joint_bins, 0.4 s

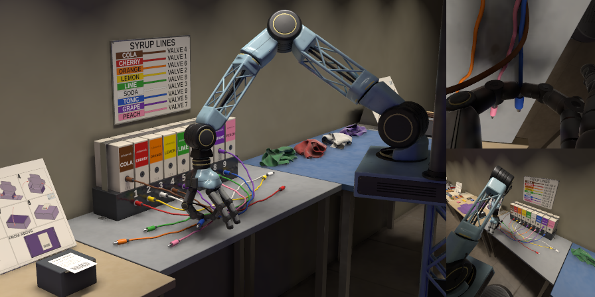R joints 10 52 41 105 -41 42 -125, 650 243 58, -8 7 -99, -100 4 8, 0, tips 0 -13 158, 30 101 173, 0 9 160, -30 100 174. Torso joints 583. Base. Camera -78 2043 781, 34 -91 -24, -94 -35 0

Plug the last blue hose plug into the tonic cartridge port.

160 109 142 132 166 140 140 0 128 124 130 128 136 123 128 134 132 128 137 122 128 128 128 128
